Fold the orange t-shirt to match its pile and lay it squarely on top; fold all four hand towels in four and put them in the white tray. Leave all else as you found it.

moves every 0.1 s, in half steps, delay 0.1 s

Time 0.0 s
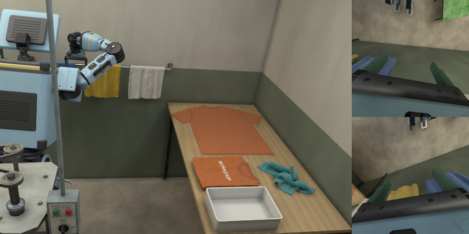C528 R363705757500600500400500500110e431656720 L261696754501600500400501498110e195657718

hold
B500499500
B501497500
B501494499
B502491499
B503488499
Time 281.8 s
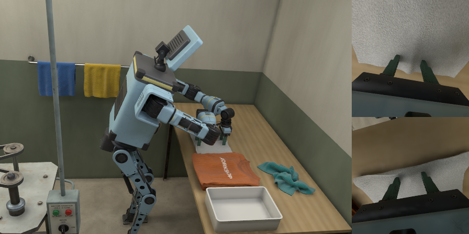C528 R573796710500600501485499599056e575730633 L615795721500600500485500599056e556730769

hold
R500506500
L500506500
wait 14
L500508500
hold
hold
hold
hold
L500506500
hold
L500508500
hold
hold
R500508500
L500506500
R500506500
L500508500
hold
hold
hold
hold
hold
hold
hold
hold
hold
L500506500
hold
L500508500
R500506500500500500492 L500508500500500500493
hold
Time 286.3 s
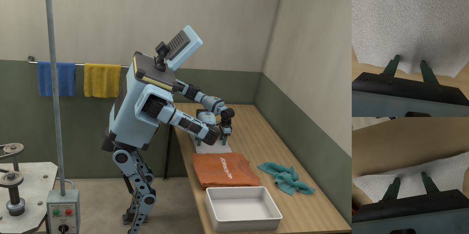C528 R573796710500600501485499599055e575730633 L615795721500600500485500599056e556731769

L500508500500500500492
R500506500500500500497
R500506500500500500490 L500506500499500501492
hold
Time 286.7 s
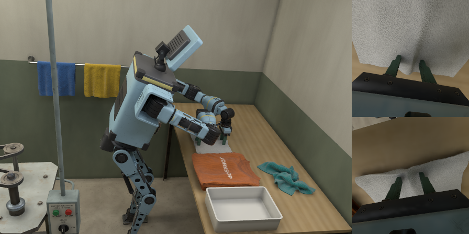C528 R573796710501600501485500599041e575730633 L615795721501600500485500599042e556731769

L499508501
hold
R500506500500500500492 L499508501500500500490
hold
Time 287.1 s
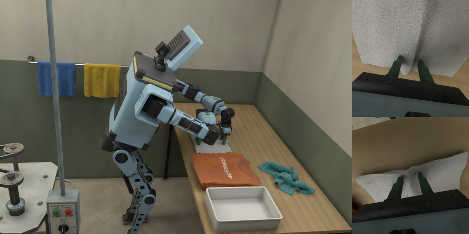C528 R573796710501600501485500599032e575730633 L615795721500600500485500599032e556731769

hold
L500508500
R500508500500500503492 L500508500500500500492
hold
R499506499500500500500
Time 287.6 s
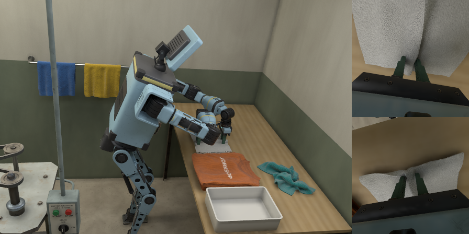C528 R573796710500600501485499599025e575731633 L615795721501600500485501599025e556731769

hold
R499506499500500500490 L499508501501500501490
hold
R499508499499500501491 L500508503500500500491
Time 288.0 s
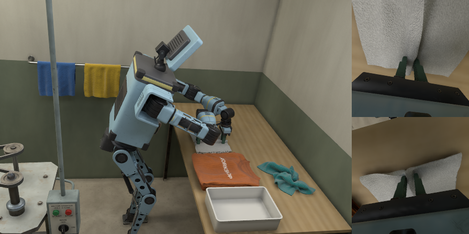C528 R573796710501600501485499599017e575730633 L615795721500600500485500599018e556731769

hold
R499506499499500501493 L500508503500498500493
R499506499500500500493 L500508503501498501493
R499508499500500500494 L500508503501500501493
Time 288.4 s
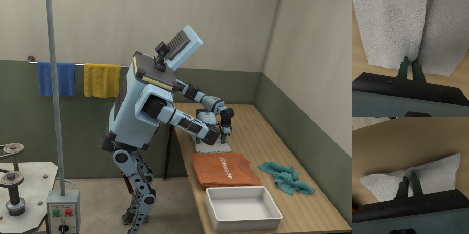C528 R573795710501600501485499599011e575730634 L615795721501600500485501599013e556731769

R500508497499500501494
R500506497499500501494
hold
R499508499
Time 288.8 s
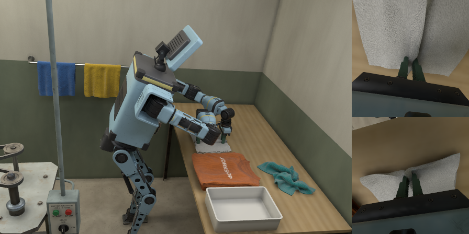C528 R573796710501600501485499599011e575731634 L615795721500600500485500599012e556731769

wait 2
R500496497 L500498503
R500484497 L500486503
R499470499 L501472501500500500494
R499460499 L500458500500500500495
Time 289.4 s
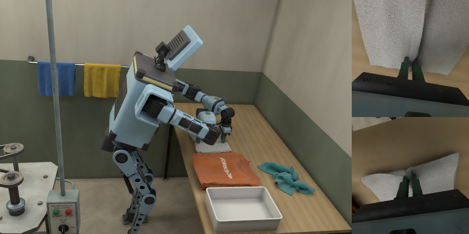C528 R573793710501600500485500599010e576729633 L615793721500600500485500599010e557730770

R499450499 L501448499500500500495
R499442501 L501442499
R499438501 L501440499
R500438500 L500438500
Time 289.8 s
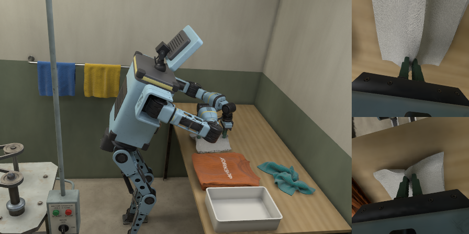C528 R573781710501600501485499599010e577724633 L615781720500600500485500599009e558725772

R497438500e511464503 L500438500
R497438500 L501438499
R499438501 L500438497e510464501
R499440501 L501438496
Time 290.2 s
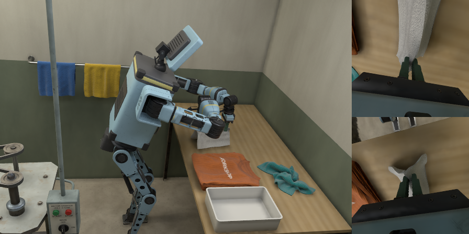C528 R573768710500600501485499599010e580716633 L615768720500600500485500599009e560718773

R499438501 L501436499
R499438501 L501438499
R499438501 L503438497
R497442503e507450507 L501442496
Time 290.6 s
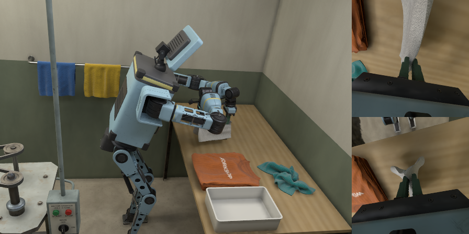C528 R573754711500600501485499599010e581710635 L615754720500600500485500599009e562711772

R496448501e507440504 L500448497
R497454500e503452503 L501454499
R499464501 L501464499e503470497
R499474501 L503472497e503472500
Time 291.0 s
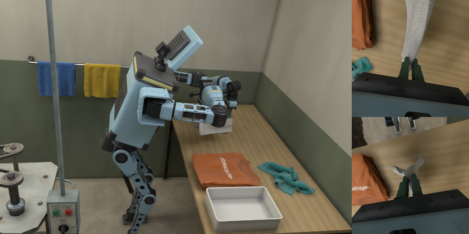C528 R572743711500600501485499599010e582699635 L615743719500600499485501599009e563705772

R499488501 L503486500e503484500
hold
L501500501501498499500
hold
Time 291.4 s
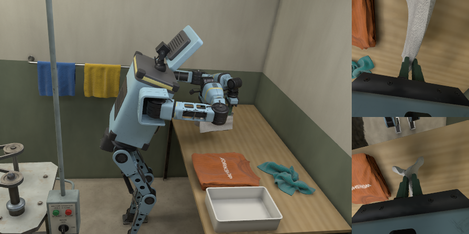C528 R572740711500600501485499599010e582699636 L615740719500600500485500599009e563703772

hold
hold
hold
hold
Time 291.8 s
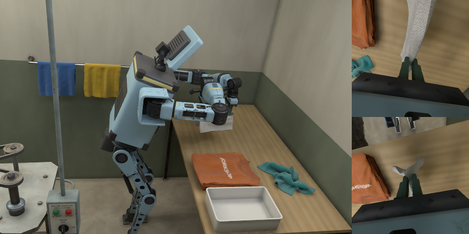C528 R572740711500600501485499599010e582699636 L615740719500600500484500599009e563703772

hold
hold
hold
hold
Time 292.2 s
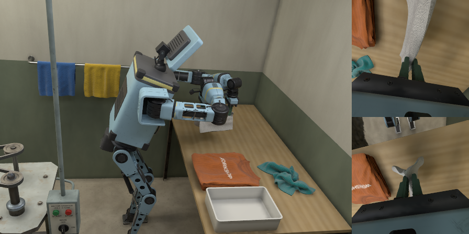C528 R572740711500600501485499599010e582699636 L615740719500600500484500599009e563703772

hold
hold
hold
hold
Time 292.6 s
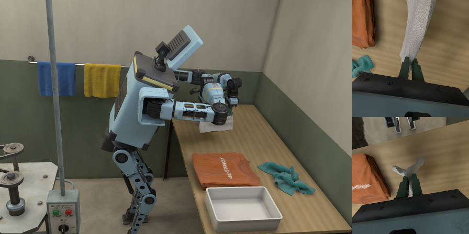C528 R572740711500600501485499599010e582699636 L615740719500600500484500599009e563703772

hold
hold
hold
hold
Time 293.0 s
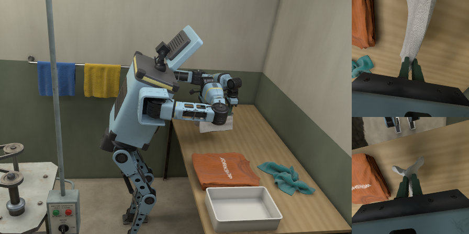C528 R572740711500600501485499599010e582699636 L615740719500600500484500599009e563703772

hold
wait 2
B500499500
B500497500
B500495500
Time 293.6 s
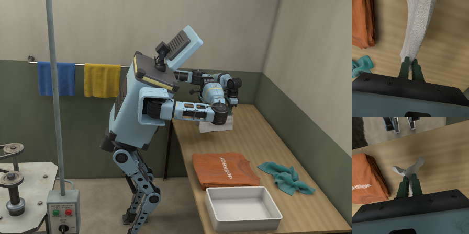C528 R572740711500600501485499599010e582699635 L615740719500600500484500599009e563703771

R500500497500500500500 B500492500
B501490500
B501487500
B500485500
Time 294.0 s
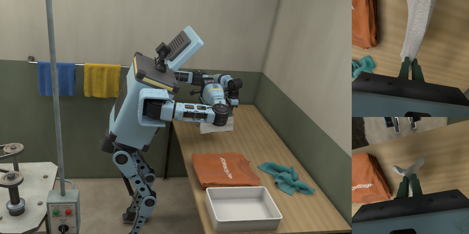C528 R573740707500600501485499599010e583699631 L616740714500600500484500599009e564703767

B500482501
B501480501
B501478500
B501476500
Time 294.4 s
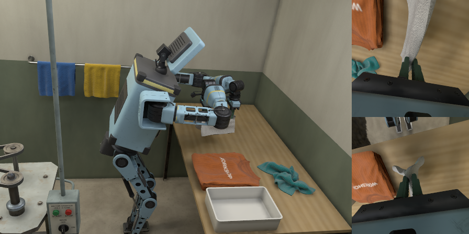C528 R574740698500600501485499599010e584699623 L617740706500600500484500599009e565703759

B501474500
B501473500
B501471500
B501469501
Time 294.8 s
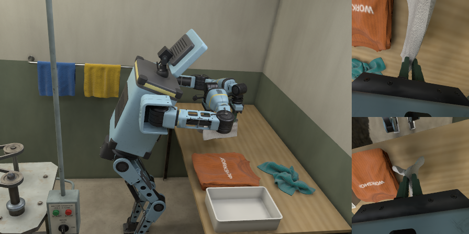C528 R576740687500600501485499599010e586699611 L620740695500600500484500599009e567703747

L503500500 B501467501
B501465500
B501464500
B501463500
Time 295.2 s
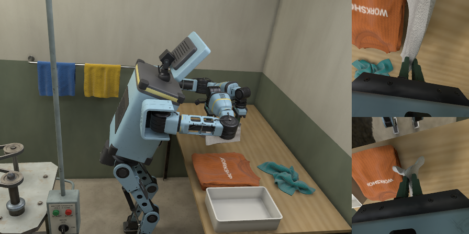C528 R579740672500600501485499599010e589699597 L622740680500600500484500599009e570703733

B501463501
B501462501
B502461500
B502460500
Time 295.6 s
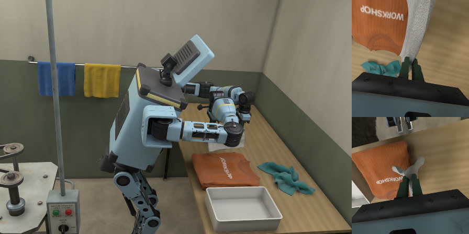C528 R582740656500600501484499599010e592699581 L625740664500600500484500599009e573703716

B501460500
B501460501
B501460501
B502459500
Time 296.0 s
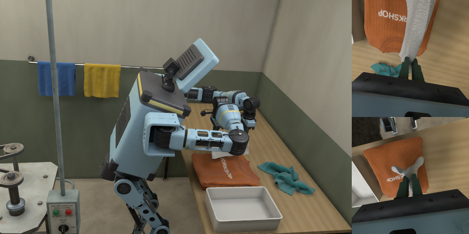C528 R585740639500600501484499599010e595699564 L628740647500600500484500599009e576703699

B502460500
B501460500
B501461501
B501462501
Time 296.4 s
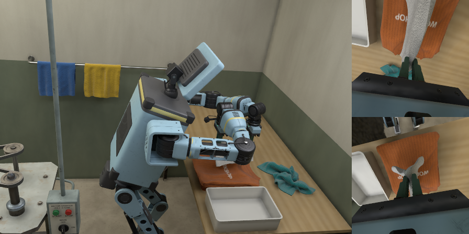C528 R588740622500600501484499599010e599699546 L632740630500600500484500599009e579703682

B501463500
B501463500
B502464500
B502466501
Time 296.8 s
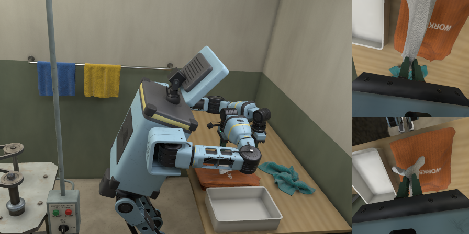C528 R591740606500600501484499599010e602699531 L634740614500600500484500599009e582703667

B501468501
B501469500
B501471500
B501473500
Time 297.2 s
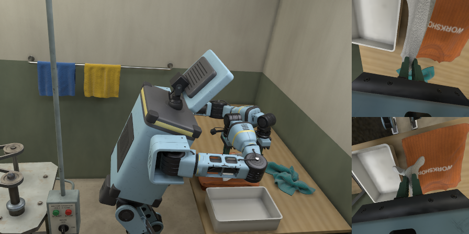C528 R594740593500600501484499599010e604699518 L637740601500600500484500599009e584703653

B500474500
B500476500
B501479501
B501481501
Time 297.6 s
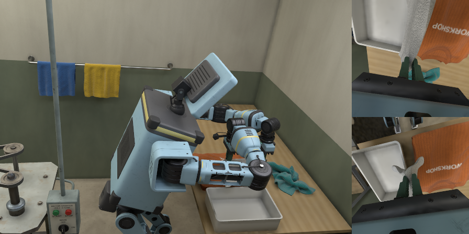C528 R595740583500600501484499599010e606699508 L639740591500600500483500599009e586703643

B501483500
B501485500
B500488500
B500490500
